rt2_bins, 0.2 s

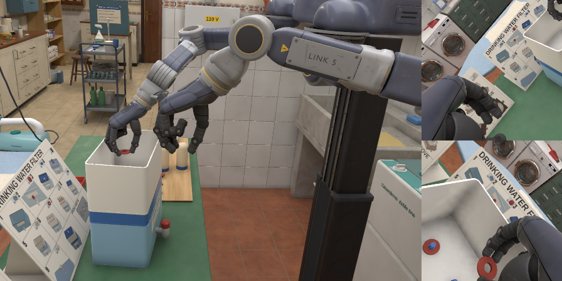R 541 -38 303, 0 0 -100, 94 33 0, 24, tips 15 27 124, 24 66 125, 7 66 125, -10 41 58, -22 42 52. L 391 324 470, 0 -1 -100, -94 35 0, 20, tips 15 -30 124, 24 -65 126, 6 -65 126, -10 -40 66, -21 -39 59. Base. Camera 418 972 740, -11 -92 -37, -99 10 6

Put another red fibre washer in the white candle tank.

0 128 128 95 128 128 136 229 128 128 128 128 129 129 128 128 128 128 129 127 128 128 128 128 128 128 128 128 128 202 128 128 128 128 128 128 128 128 128 128 128 128 128 128 128 128 128 128
